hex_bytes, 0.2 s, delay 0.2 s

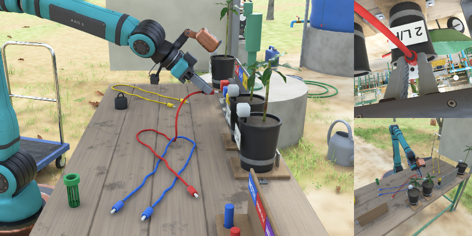R 86 324 1104, 76 65 1, -1 0 100, 14. Camera 495, 0 35 94, 100 1 0

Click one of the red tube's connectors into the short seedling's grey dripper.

77E7C5852800800800FFF
